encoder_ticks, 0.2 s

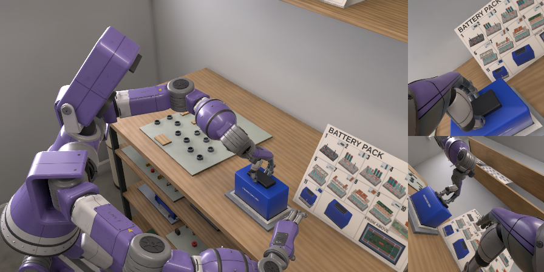R joints 111 54 -110 63 19 47 50, 655 -246 152, 56 48 -67, 21 71 68, 96, tips 15 -12 123, 21 106 124, 4 106 125, -13 107 122. L joints 117 15 -97 80 56 -89 99, 618 45 131, 1 0 -100, -84 -54 -1, 37, tips 14 -20 124, 23 -72 125, 7 -72 125, -10 -43 56. Torso joints 438. Base. Camera 367 -1087 1105, 4 82 -57, 100 -8 -3
3315,2662,793,2766,2265,2585,2617,96,15,-12,123,21,106,124,4,106,125,-13,107,122,3383,2222,947,2955,2686,1032,3179,37,14,-20,124,23,-72,125,7,-72,125,-10,-43,56,438,0,0,2048

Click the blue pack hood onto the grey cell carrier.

3316,2658,793,2759,2265,2588,2620,96,15,-12,123,21,106,124,4,106,125,-13,107,122,3372,2220,940,2950,2682,1039,3180,23,19,-59,110,21,-52,119,5,-53,117,-10,-43,55,438,0,0,2048
